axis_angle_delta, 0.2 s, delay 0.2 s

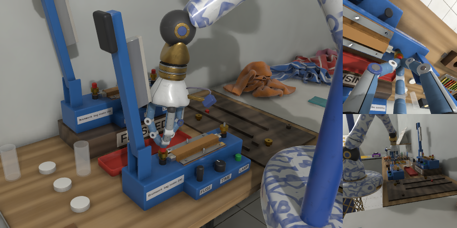R 147 423 132, -9 10 -99, -58 80 14, 0, tips 0 -6 147, 6 4 148, -6 4 147. Base. Camera -540 471 528, 90 -8 -43, -8 -100 3

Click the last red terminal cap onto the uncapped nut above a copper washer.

position: 4.3 -1.8 1.6; rotation: 0.04 0.03 -1.00 11.7; gripper: 3.4; thumb: 0.0 -1.9 0.0; index: 1.5 0.8 -0.1; middle: -1.5 0.8 0.0
base: 0.0 0.0 0.0
